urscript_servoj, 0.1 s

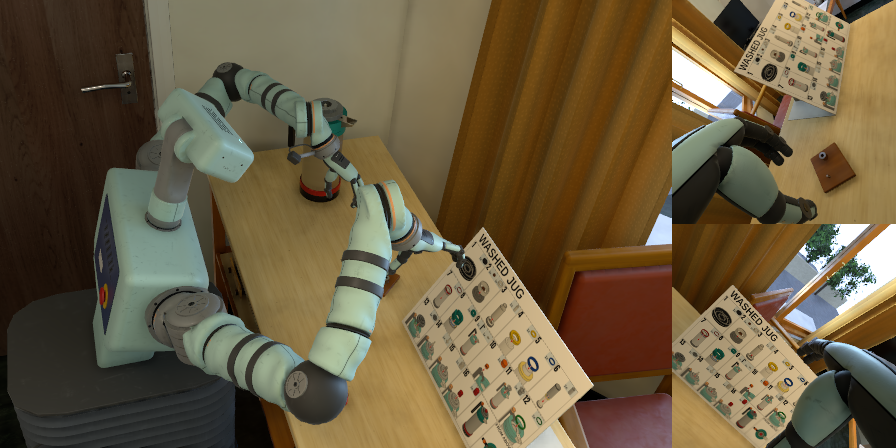R joints 116 91 -51 107 136 -121 87, 491 -287 397, 0 0 -100, 100 0 0, 81, tips 12 -32 89, 18 110 90, 3 110 91. L joints 100 75 -59 121 110 -80 58, 502 120 228, 0 1 -100, -77 63 0, 47, tips 12 -10 105, 20 -69 105, 6 -70 105. Torso joints 137. Base. Camera 14 -1063 1290, 28 69 -67, 95 -31 7
servoj([2.0191, 1.5828, -0.8966, 1.8706, 2.3695, -2.1033, 1.5202]) # right
rq_move(0) # right
set_thumb([0.012, -0.032, 0.089]) # right
set_index([0.018, 0.110, 0.090]) # right
set_middle([0.003, 0.110, 0.091]) # right
servoj([1.7499, 1.3033, -1.0330, 2.1190, 1.9133, -1.3961, 1.0133]) # left
rq_move(106) # left
set_thumb([0.012, -0.010, 0.105]) # left
set_index([0.020, -0.069, 0.105]) # left
set_middle([0.006, -0.070, 0.105]) # left
set_torso([0.137])
set_base([0.000, 0.000, 0.0000])

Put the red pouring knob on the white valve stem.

servoj([2.0186, 1.5834, -0.8961, 1.8707, 2.3698, -2.1024, 1.5196]) # right
set_index([0.018, 0.110, 0.089]) # right
servoj([1.7771, 1.1642, -1.0853, 2.1457, 1.8073, -1.4091, 1.1590]) # left
rq_move(105) # left
set_thumb([0.013, -0.010, 0.105]) # left
set_base([0.000, 0.000, -0.0002])
